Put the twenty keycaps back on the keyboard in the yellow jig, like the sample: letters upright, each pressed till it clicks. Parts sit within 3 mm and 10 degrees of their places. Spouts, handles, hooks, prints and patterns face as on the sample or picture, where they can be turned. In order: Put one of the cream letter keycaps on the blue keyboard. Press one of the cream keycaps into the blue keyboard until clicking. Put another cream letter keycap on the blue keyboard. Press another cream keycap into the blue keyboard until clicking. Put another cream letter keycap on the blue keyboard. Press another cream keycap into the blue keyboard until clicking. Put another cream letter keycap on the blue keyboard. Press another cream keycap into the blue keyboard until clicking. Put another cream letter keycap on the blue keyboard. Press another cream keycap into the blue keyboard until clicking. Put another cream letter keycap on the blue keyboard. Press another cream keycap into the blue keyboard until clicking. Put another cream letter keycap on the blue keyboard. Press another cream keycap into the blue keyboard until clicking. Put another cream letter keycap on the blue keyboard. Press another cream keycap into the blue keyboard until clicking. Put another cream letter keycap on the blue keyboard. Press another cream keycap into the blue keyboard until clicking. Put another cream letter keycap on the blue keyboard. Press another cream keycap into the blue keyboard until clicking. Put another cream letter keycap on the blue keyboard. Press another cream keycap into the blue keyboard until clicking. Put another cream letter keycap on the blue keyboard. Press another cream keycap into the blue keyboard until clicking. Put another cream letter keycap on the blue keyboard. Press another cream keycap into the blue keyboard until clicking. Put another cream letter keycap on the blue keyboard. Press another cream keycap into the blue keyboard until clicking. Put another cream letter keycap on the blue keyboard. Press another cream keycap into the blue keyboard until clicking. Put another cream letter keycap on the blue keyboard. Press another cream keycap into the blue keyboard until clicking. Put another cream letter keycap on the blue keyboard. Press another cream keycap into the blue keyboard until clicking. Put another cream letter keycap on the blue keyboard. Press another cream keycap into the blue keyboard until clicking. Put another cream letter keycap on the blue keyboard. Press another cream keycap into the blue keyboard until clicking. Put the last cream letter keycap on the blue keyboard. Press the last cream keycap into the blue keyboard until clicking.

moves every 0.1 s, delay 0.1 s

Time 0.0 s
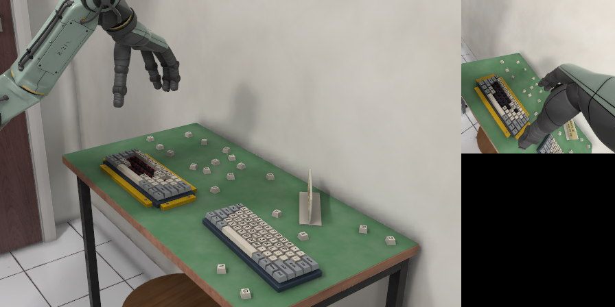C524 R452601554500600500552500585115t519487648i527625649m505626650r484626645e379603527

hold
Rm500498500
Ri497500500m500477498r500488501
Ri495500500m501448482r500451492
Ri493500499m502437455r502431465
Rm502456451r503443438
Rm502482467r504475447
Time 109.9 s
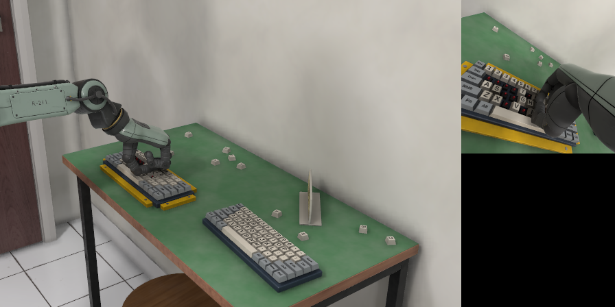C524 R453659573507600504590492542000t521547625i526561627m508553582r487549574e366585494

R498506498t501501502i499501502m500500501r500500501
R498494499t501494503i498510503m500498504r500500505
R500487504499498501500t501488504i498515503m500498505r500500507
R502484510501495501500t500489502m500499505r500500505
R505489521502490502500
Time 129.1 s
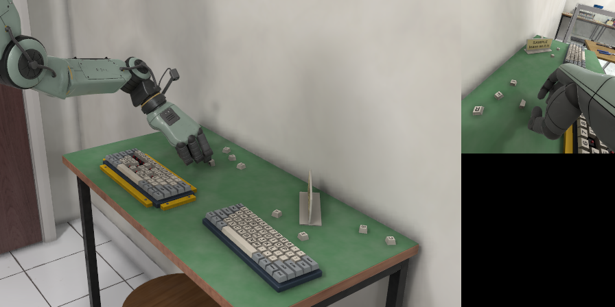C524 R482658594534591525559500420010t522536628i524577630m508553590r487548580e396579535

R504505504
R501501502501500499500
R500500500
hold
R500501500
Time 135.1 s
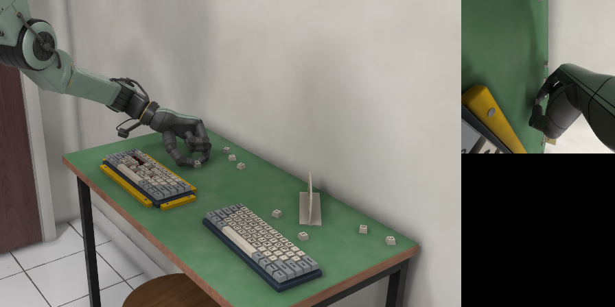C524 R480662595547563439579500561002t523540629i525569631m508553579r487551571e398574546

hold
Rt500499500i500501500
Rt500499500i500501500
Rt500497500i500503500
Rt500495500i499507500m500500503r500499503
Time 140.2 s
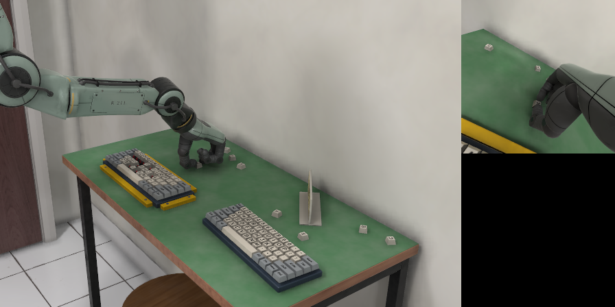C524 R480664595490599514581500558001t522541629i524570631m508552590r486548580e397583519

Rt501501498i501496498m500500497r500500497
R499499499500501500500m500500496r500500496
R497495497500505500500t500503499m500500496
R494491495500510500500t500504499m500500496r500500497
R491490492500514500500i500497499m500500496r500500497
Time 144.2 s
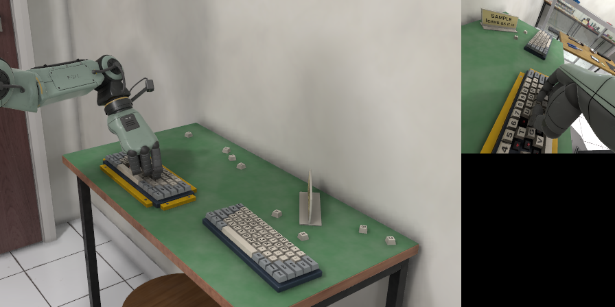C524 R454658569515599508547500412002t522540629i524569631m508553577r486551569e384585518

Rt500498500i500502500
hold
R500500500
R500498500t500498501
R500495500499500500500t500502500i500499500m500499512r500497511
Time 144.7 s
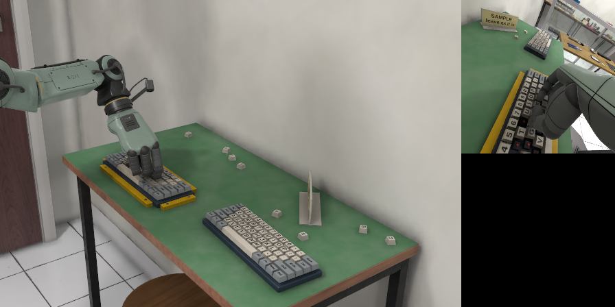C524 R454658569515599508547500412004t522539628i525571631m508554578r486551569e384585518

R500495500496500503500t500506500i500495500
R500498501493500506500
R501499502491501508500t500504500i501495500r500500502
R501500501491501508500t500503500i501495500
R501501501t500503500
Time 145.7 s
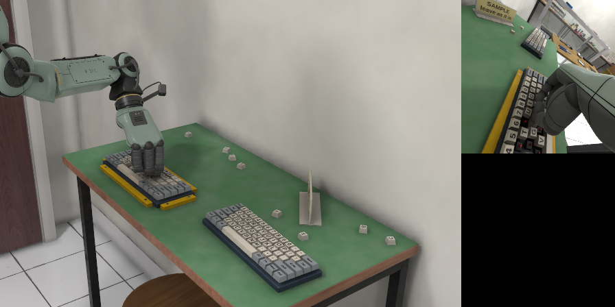C524 R454658569503600495542494409000t522547627i526562629m508552590r486548580e391582528

R499521499t502504500i501495500
Rm500500496r500500496
Rt501504501m500500496r500500497
Rm500500496r500500497
R499517499r500500497
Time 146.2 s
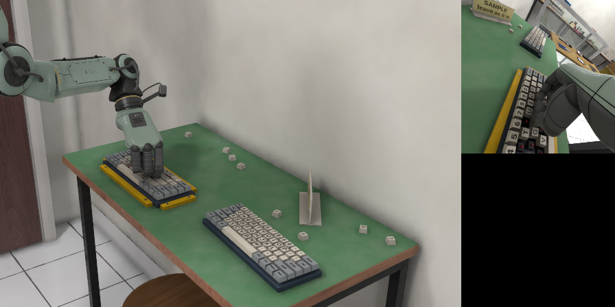C524 R454659569504600496541495409000t522548625i526562627m508552583r486548574e391582529

R499506499t501500502i499500502m500500501r500501500
R500493500t501493503i499509503m500500505r500500505
R505489502499499500500t500488502i497515502m500501507r500499507
R511489506501497498500i498513501m500500503r500500506
R520494510503496496500m500500503r500500503
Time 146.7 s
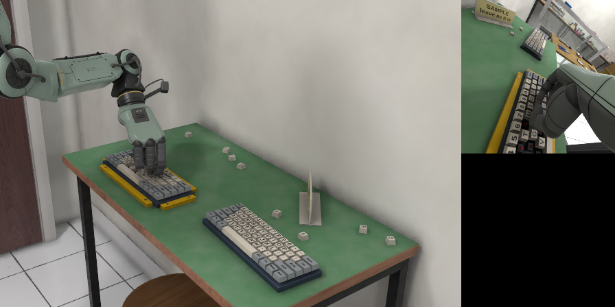C524 R455656570504600495542494410005t522539628i524574630m508552587r487548578e391582528

R531497515504495493500m500500502
R539499519505493492500
R543501521507492492500
R544502522508493491500
R544504521508493491500
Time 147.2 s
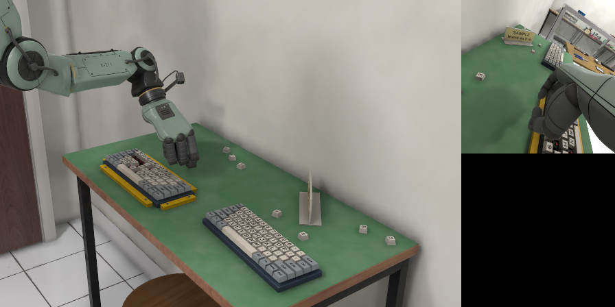C524 R475655580516599506552497415010t522536628i523578630m508552589r487548580e396580532

R543505521508492491500
R543506521508492491500
R540507519508494492500
R535507517507495493500
R526507512505496495500
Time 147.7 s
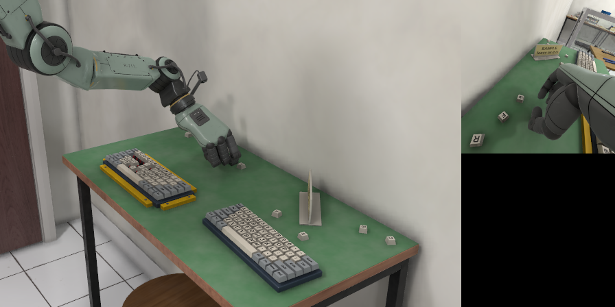C524 R498658591528594521562499422010t522536628i523578630m508552589r487548580e407574540

R516506507504497497500
R507504503
hold
R500500500500500499500
hold
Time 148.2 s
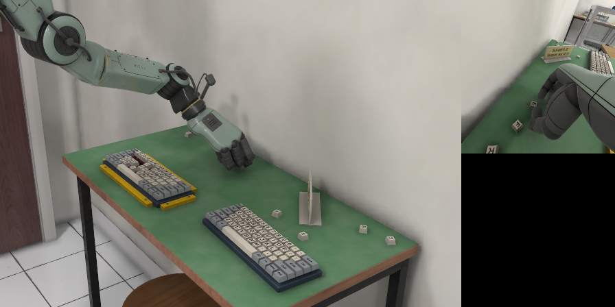C524 R505660594531591527565500424010t522536628i523578630m508552589r487548580e412570544

hold
R504505500
R507508501t500501500i500498500
R506508502i500499500
R503507502t500503499i500497499m500500497r500500497
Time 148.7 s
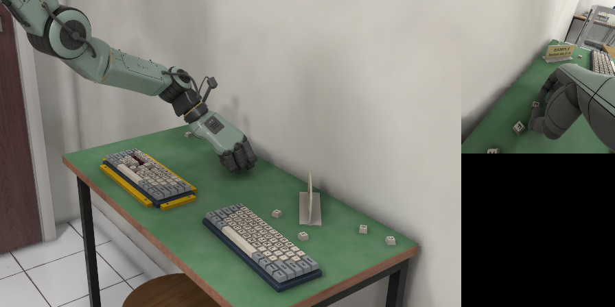C524 R507663595531591527565500424009t522536628i523577630m508552589r487548580e415568546

R501503501500499500500t500502500i500498500m500501500r500501500
R500500500t500501500i500498500m500501500r500500499
Rt500499501m500500502r500500501
Rt500499500
Rt501502499i501497499m500500498r500500498
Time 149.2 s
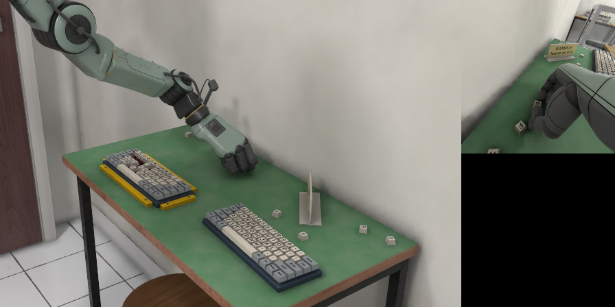C524 R507664595531591527566500425007t522537629i524575630m508553589r487548579e417566548

Rt500502500i500497500m500500501r500500501
Rt500504501i500496501m500500501
Rt500503501i500496501
Rt500503500
Rt500499499i500499499
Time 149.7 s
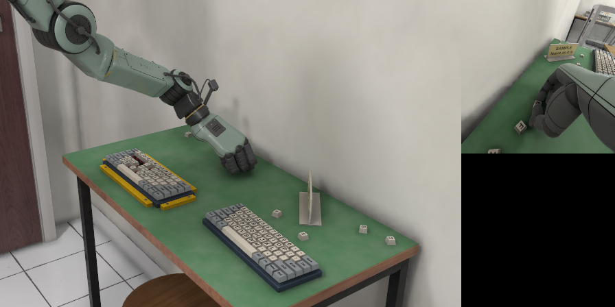C524 R507664595531591527566500425002t522541629i524571631m508552590r487548580e417566548

Rt501502498i501497498m500500498r500500498
Rm500499496r500500496
R497497500500496500500t500504499i500496499
R494494499500492500500m500500496r500500496
R491494497500489500500i501496498m500500496r500500497
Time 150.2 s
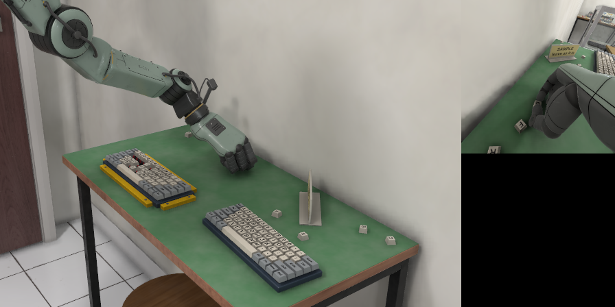C524 R506663595529591528569500427002t522540629i524570631m508551586r487548576e416568546

R490494498501485500500m500500496r500500497
R488495498501482500500m500500496r500501497
R487495498500481500500
R487495499500481499500
R487495499501482499500m500501499r500501498
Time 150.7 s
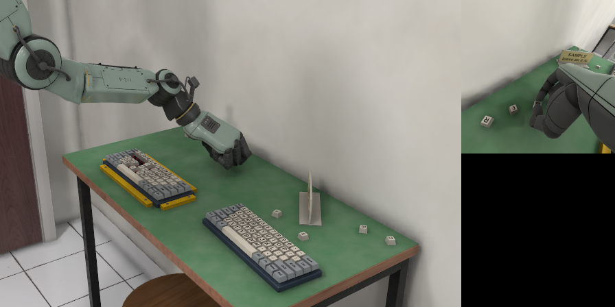C524 R500660594519592535588500452002t522540629i525570631m508552580r487549571e403579531

R487496498501482500500
R487496498500481500500
R488497499500481500500
R487497499501481500500
R488496499501481500500
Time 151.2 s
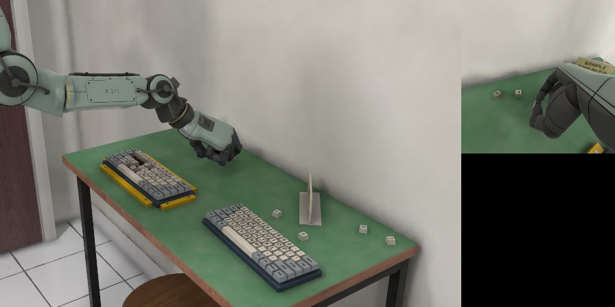C524 R492658594506591540599500485002t522540629i525570631m508553579r487550570e395583520

R487496499500481500500
R487497499500481500500
R487498499500481500500
R487497499500481500500
R487497499500481501500
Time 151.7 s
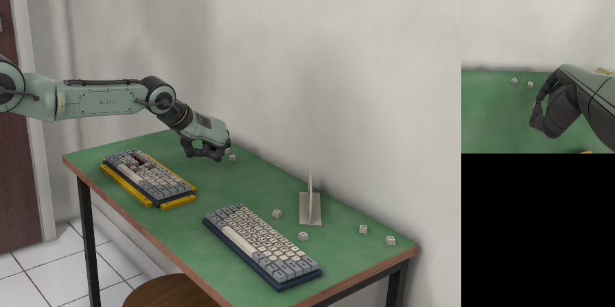C524 R484656594492592539598500520002t522540629i525570631m508553579r487550570e391584514

R487497500501481501500
R488497500501480500500
R488497500500481500500
R487497500500481500500
R487498500500481500500
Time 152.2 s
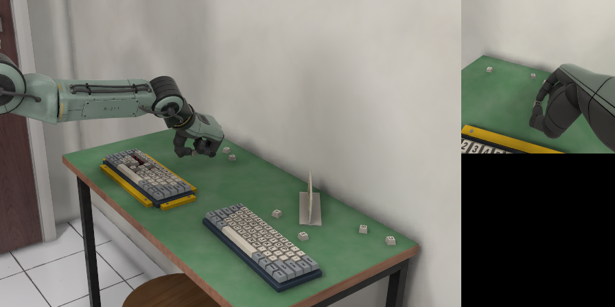C524 R476654593479591534585500553002t522540629i525570631m508553579r487550570e392584513

R487498500500481501500
R487497500500481501500
R487498500500481500500
R487498500500481500500
R487498500500481501500
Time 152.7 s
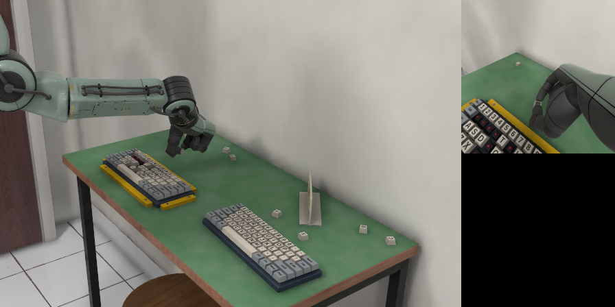C524 R469653593468592524560500580002t522540629i525570631m508553579r487550570e397583514

R486498500500481501500
R487498500500481501500
R487498500500481500500
R487499501500482500500
R486499501500482501500
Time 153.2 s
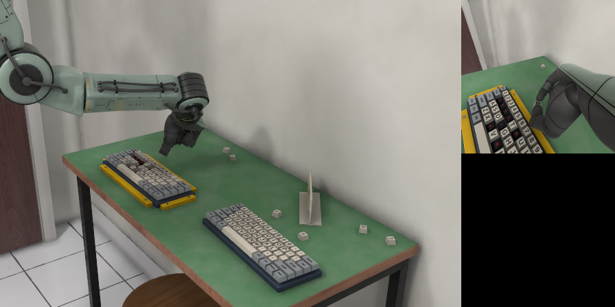C524 R461652593462592512528500596002t522540629i525570631m508553579r487550570e404581518

R486498501500481501500
R486499500500481500500
R486500500500481500500t502504498i500497498
R485500501499481501500
R486500501499481500500
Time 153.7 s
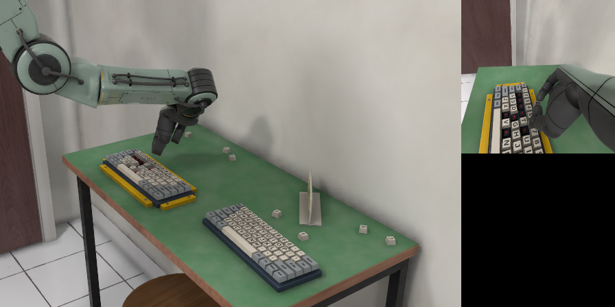C524 R453652592460591497492500600002t523540629i524570631m508553579r487550570e411578523

R486501501500482500500
R485502500500482501500
R487504500500483501500
R489506501500486500500
R493506501500491500500
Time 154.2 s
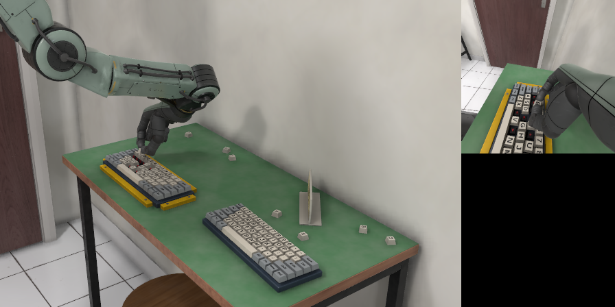C524 R445654592463591484459500591002t524540629i524570631m508553579r487550570e416574530

R497504500500496500500
hold
hold
R500502499
R500505500t500506497i501495497m500501499
R500506500i501494497m500501498r500501499
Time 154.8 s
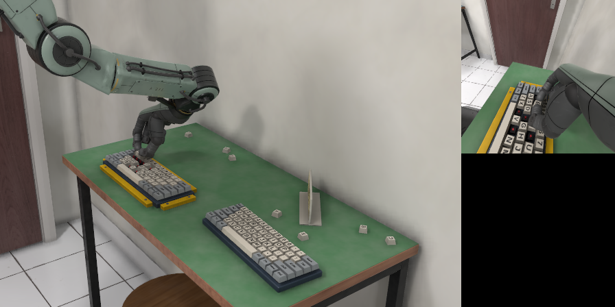C524 R444655592464591481454500589002t524540629i524570631m508553579r487550570e418572533

R500505500t500507497m500501498r500501498
R500505500m500500498
R500504500t500505498i501495498m500500499
Rt500502499i500498499m500500501r500500501
Rt500499500i500501500
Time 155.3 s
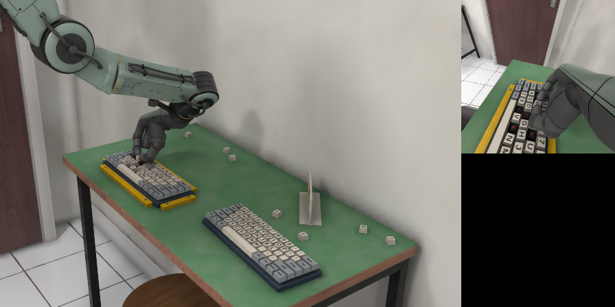C524 R444658592464591481454500589003t523540629i524570631m508554576r486551568e419571534

R500497500
R500494500500500499500t499502499i500499499m500499512r500497511
R500495500503500495500t500504498i501496498m500498510r500497510
R499498499507500491500t500506498i501494498m500499504r500499503
R498500498508500489500t499502501i500498501m500500503r500500502
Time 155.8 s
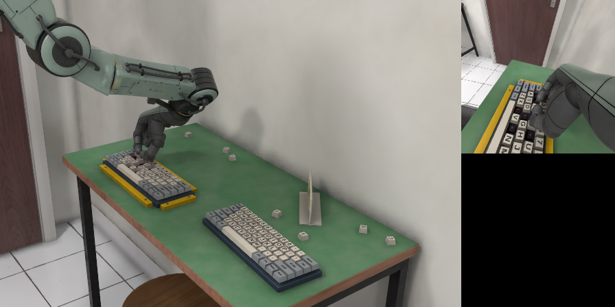C524 R445657593467593483454500589000t523542628i524569630m508552587r487548577e416573532

R499500499508500489500t499503501i500497501
R499500499508500489500i500497501r500500503
R499500499509501489500t500504500i500496500
R499500499509501489500t500504500i500498500
R499500499507500490500t500504500
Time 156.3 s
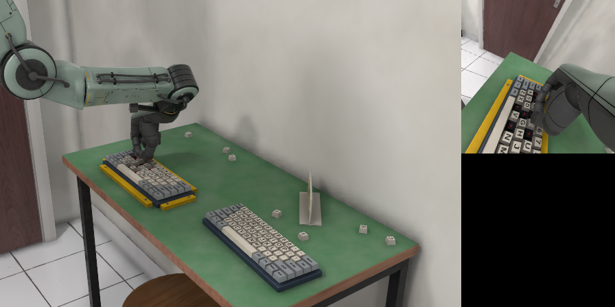C524 R445657593487599498454496589000t522546628i525564631m508552589r487549580e402581522

R499502499504500494500t501501499i501497499m500500499r500500499
R499505500502501498500t501501499m500500497r500500497
R500509500501504500500m500500496r500500496
R500513500500506500500t500502499m500500496r500500496
R499517499t500502499i500497499m500500497r500501497
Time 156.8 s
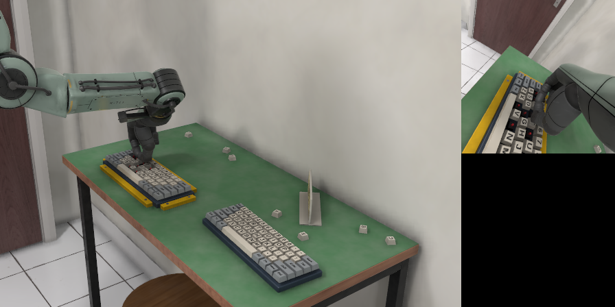C524 R445658593497600506457493590000t522548628i526562630m508552586r487549577e396583517

R499521499t500505499i500495499m500500497r500501497
R499521499m500500496r500501497
Rt501506500r500501497
Rm500500496r500501497
Rm500500497r500501497
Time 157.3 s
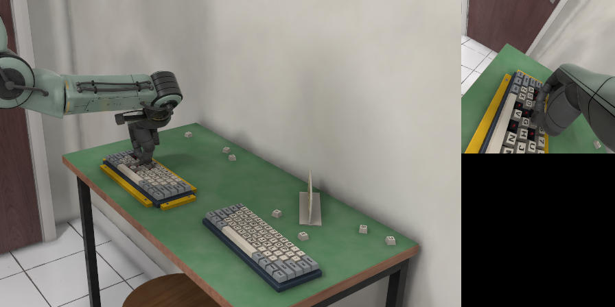C524 R445659593498600506460494591000t522547626i526562627m508552581r486550572e395583517

R499517499
R499505499t501501502i500500502m500500501r500499501
R500493498t500494503i498509503m500500506r500499506
R503487496500502501500t500488502i498515502m500498507r500499506
R509484491500505500500t500489501i498513501m499500509r500499507
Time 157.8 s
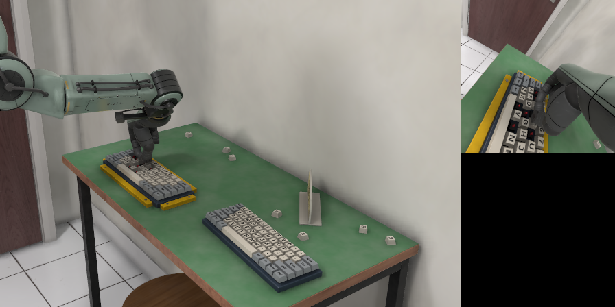C524 R445658593498600505460494591000t522546628i525564630m508552580r487550571e394584517

R517486482499509500500r500499506
R526487476499513500500r500499504
R532488473499516500500
R535489471498517499500
R536491469498518499500
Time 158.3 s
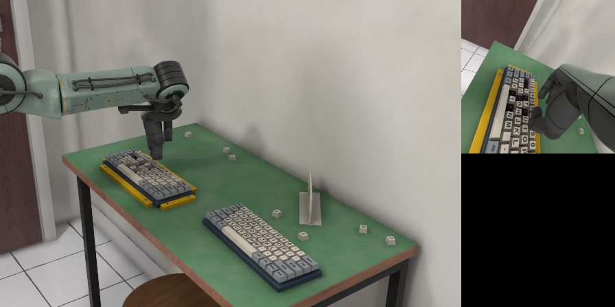C524 R456650582499600505478495597010t522535629i523578631m508552589r487548580e393584512

R535492468498518500500
R535493468498518500500
R537493469497518499500
R537495469497517500500
R536495469498517500500
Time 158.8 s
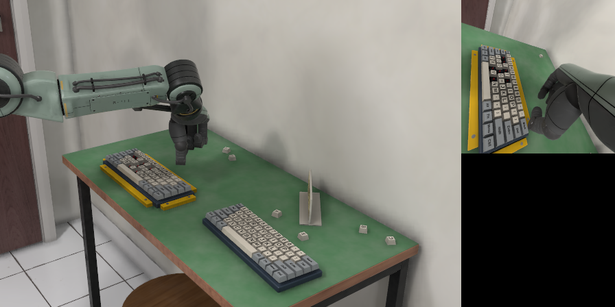C524 R476646565500600502512498599010t522535629i523578631m508552589r487548580e395584509

R536496469498518500500
R536497469498518500500
R536497469497518500500
R536498469497518500500
R536499469498518500500
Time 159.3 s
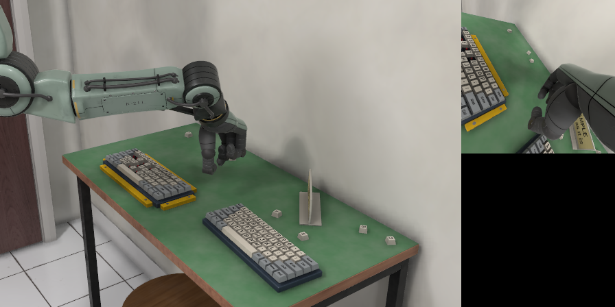C524 R495644547498600499545502589010t522535629i523578631m508552589r487548580e402583507

R537501469498518500500
R537502469498518500500
R536503469498517500500
R536505469498517500500
R536507469498518501500
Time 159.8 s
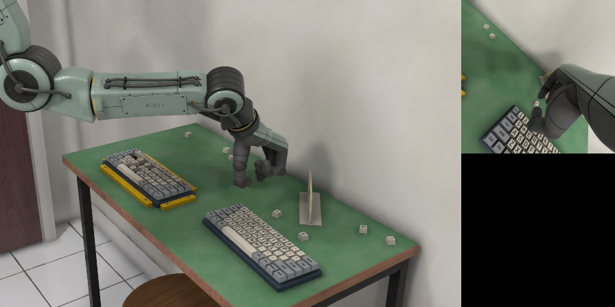C524 R515644529496600497572505570010t522535629i523578631m508552589r487548580e413579504

R536511469499518501500
R536515470499517500500
R530519475498515500500
R523522480498512500500
R515522487499507500500
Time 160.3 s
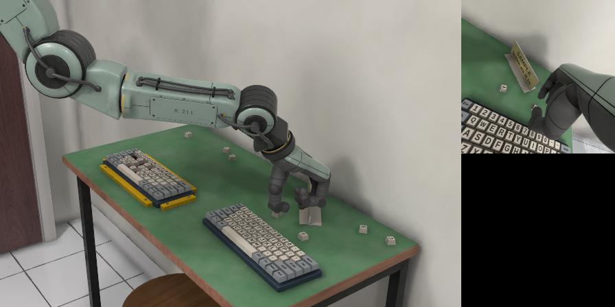C524 R533651513492600497590508543010t522535629i523578631m508552589r487548580e429571501

R508520494499504499500
R503514499
R500507500
hold
hold
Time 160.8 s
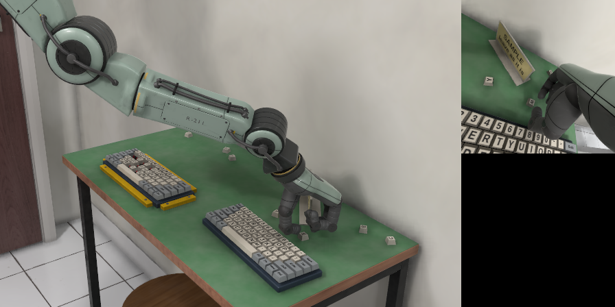C524 R537660509492600497593508536010t522535629i523578631m508552589r487548580e437565500

R500501502
R501504505500499500500
R501507508500498500500t500502500i500498500
R501508507i500498499
R500507504t500503499i500496499m500500497r500500497
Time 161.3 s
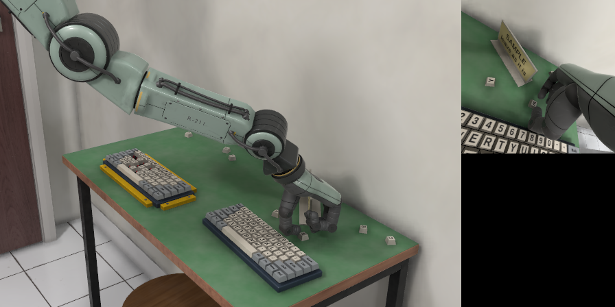C524 R538662511493600497592508538010t522536629i523577631m508552589r487548580e439564500

R500503501t500501500i500498500m500501501r500500501
R499501500t500500499i500498499m500501500r500500499
Rt500499500i500500501m500500502r500500501
Rt500502500i500496500
Rt500504501r500500501
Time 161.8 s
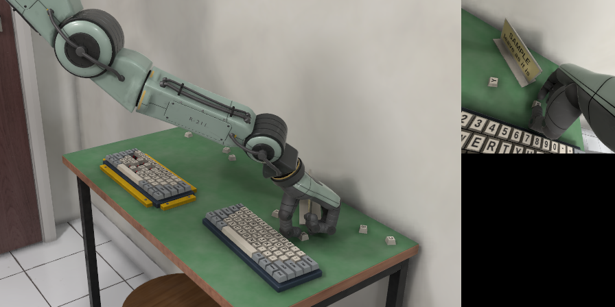C524 R538664512493600497592508538007t522538628i524575630m508552589r487548579e440563501

Ri501495500
Rt500503500
Rt500503500
Rt500501499i500498499m500500499r500500499
Rt500501498i500497498m500500496r500500496
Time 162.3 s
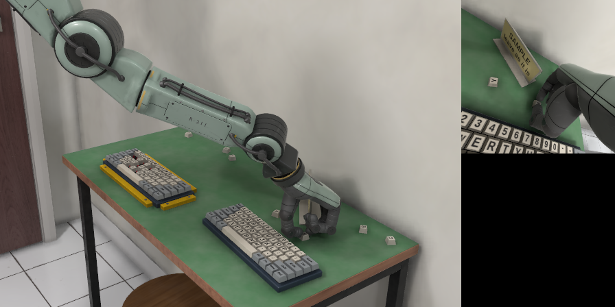C524 R538663512493600497592508538000t522542629i525570631m508552589r487548580e440563501

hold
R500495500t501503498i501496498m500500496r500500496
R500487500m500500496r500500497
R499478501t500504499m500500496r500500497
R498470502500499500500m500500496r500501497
